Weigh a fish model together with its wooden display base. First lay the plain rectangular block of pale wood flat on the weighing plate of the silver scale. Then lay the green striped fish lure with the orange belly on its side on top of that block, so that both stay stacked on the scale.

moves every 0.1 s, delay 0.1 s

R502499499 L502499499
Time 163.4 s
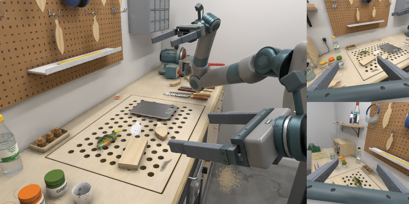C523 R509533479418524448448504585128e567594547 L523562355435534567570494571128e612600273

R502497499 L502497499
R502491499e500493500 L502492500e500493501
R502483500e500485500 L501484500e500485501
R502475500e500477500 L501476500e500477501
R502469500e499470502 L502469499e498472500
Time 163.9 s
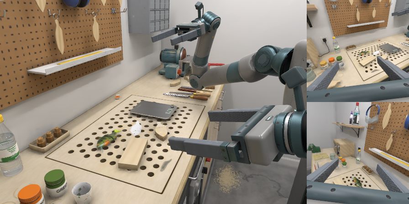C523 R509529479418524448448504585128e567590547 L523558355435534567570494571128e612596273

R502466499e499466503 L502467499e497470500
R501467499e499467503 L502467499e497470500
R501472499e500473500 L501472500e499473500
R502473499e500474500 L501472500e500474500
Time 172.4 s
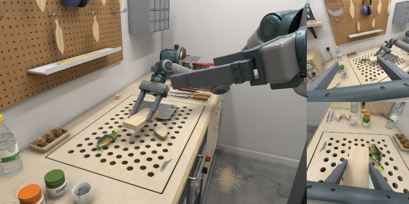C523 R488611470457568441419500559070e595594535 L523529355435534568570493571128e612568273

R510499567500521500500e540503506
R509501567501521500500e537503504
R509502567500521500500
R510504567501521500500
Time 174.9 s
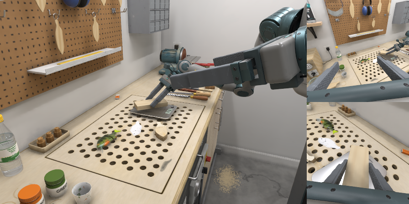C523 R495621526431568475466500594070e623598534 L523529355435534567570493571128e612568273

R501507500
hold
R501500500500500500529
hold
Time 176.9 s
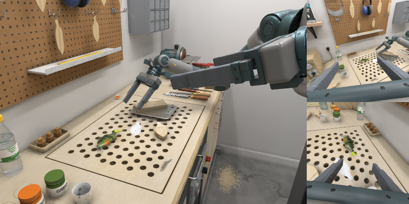C523 R473609491446568450432500574099e592591537 L523529355435534567570493571128e612568273

R466504443499478501500e438492474
R467507444499478501500e439493468
R470512447499479500500e443494463
R473514452500481501500e448495462
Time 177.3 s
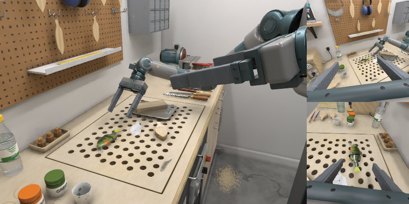C523 R459612470462567436414500551099e566587526 L523529355435534567570494571128e612568273

R480514463500485501500
R487511474500490501500
R494506486
R498501494500498500500
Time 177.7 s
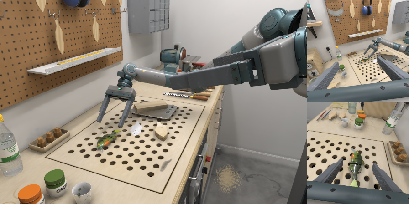C523 R453617459472567431407500538099e556586518 L523529355435534567570493571128e612568273

hold
hold
hold
hold
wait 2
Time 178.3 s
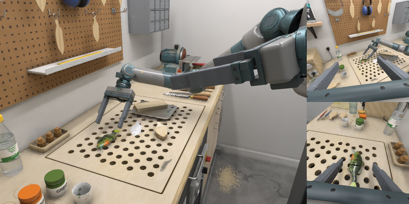C523 R453617459472567431407500537099e555586517 L523529355435534567570493571128e612568273

R501499500
hold
R501499500
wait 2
R500503495
R498508490
R495516483
R493521479
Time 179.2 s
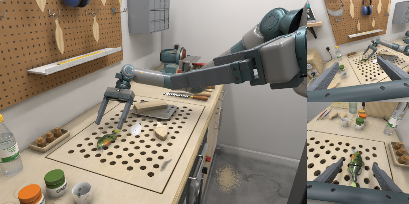C523 R453618458473567431407500537099e555586516 L523529355435534567570494571128e612568273

R493522480
R495521483
R496514489
R499510493
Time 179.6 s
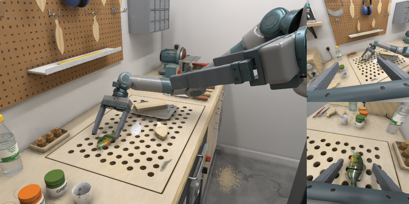C523 R450627451473567431407500537099e552589509 L523529355435534567570493571128e612568273

R500505497
hold
hold
hold
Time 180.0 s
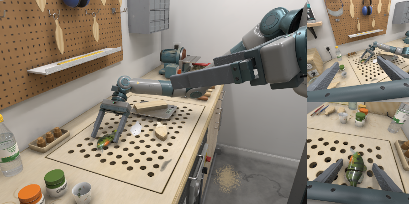C523 R449629450473567431407500537099e552589508 L523529355435534567570494571128e612568273

R501498499500500500460
R501498499500500500460
R501498499500500501460
R502499500500500501460
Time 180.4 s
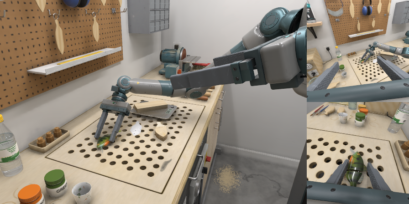C523 R449629449473567431407500537062e552589508 L523529355435534567570493571128e612568273

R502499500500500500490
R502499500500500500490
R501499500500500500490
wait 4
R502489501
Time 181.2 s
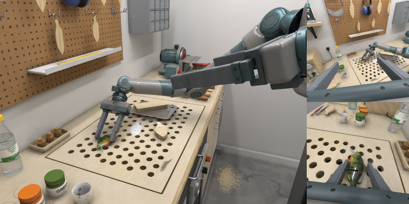C523 R449629449472567431407500537062e552590509 L523529355435534567570493571128e612568273

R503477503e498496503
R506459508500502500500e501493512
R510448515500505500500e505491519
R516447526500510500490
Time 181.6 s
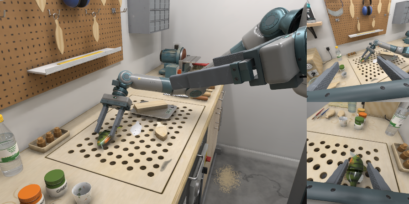C523 R450618452470567432408500540063e553588513 L523529355435534568570493571128e612568273

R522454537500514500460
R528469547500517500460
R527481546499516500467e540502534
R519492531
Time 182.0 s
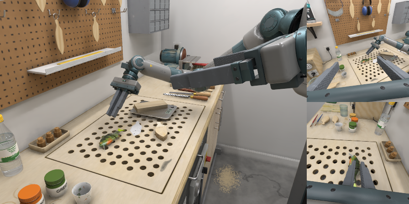C523 R457606464460567438416499554002e561586523 L523529355435534568570493571128e612568273

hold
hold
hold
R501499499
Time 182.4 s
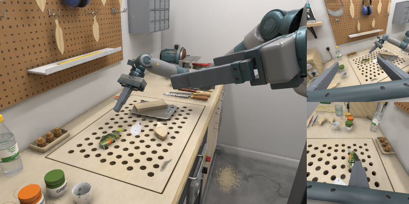C523 R460605470456567440419500559000e569587529 L523529355435534567570493571128e613568273

hold
R502500499500499500540
R499506495500497500540 L502499499
R496514490500494500540
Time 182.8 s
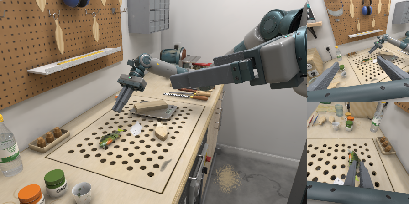C523 R460605470457567439419500558027e569587529 L523529355435534567570494571128e612568273

R493524484500490500540
R492529481501487500540
R493525482501488500518
R496517486500491500500
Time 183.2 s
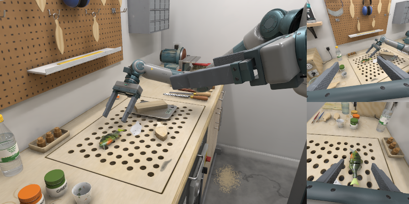C523 R457615464466567434411500546098e562587523 L523529355435534567570493571128e612568273

R499508492
R501503497
hold
hold
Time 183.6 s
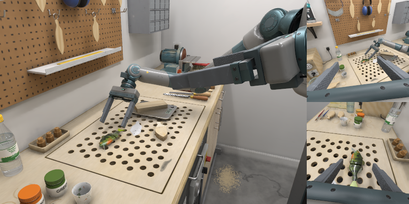C523 R457617462469567432410501543098e561588521 L523529355435534567570494571128e612568273

hold
R498503494
R495508489
R492515482
R491520478
